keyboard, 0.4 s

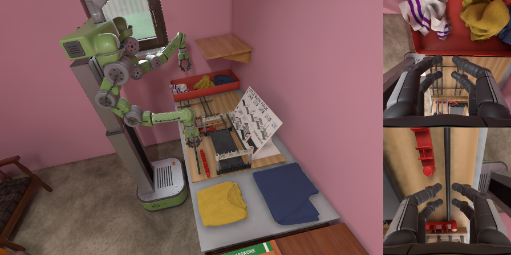R -98 890 850, 4 100 1, -99 4 -12, 18, tips 18 -17 147, 18 17 146, -18 17 146, -18 -17 147. L -140 659 1539, 0 100 0, 99 0 17, 18, tips 18 17 147, 18 -17 146, -18 -17 146, -18 17 146. Base. Camera 952, -9 66 75, 99 13 0

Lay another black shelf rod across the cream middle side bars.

R> f13 x10 thumb 0 6 -2 index 0 -9 -3 middle 0 -8 -3 ring 0 9 -3
